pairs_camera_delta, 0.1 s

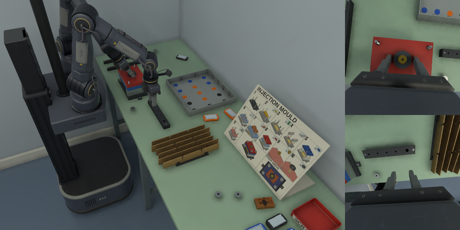R -97 -68 1417, 1 74 67, 41 61 -68, 36. L -239 -246 1680, 44 52 74, 42 61 -67, 62. Base. Camera 1058, 0 -74 -67

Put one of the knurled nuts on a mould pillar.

L: position x=+0 y=-1 z=-2 rotation rx=+0.0 ry=+0.1 rz=+0.0 | base forward=+0 left=+0 turn_left=+0.0
